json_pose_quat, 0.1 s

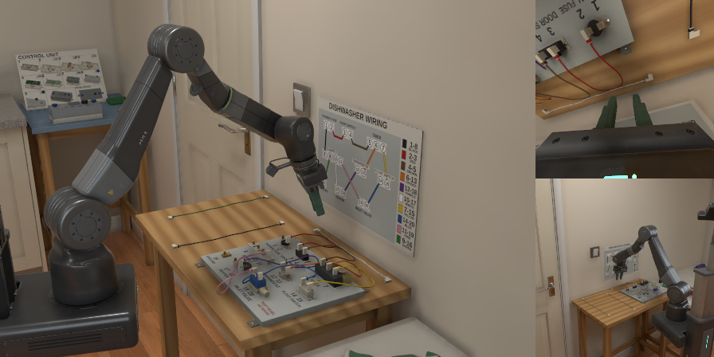R 654 146 96, 28 -1 -96, 3 100 0, 26. Base. Camera 215 -1306 723, 19 92 -34, 98 -21 -1
{"arm": {"position": [0.654, 0.146, 0.096], "rotation": [0.142, 0.014, 0.990, -0.004], "gripper": 0.026}, "base": [0.000, 0.000, 0.000]}

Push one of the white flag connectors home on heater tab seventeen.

{"arm": {"position": [0.659, 0.189, 0.065], "rotation": [0.165, -0.093, 0.982, 0.017]}}
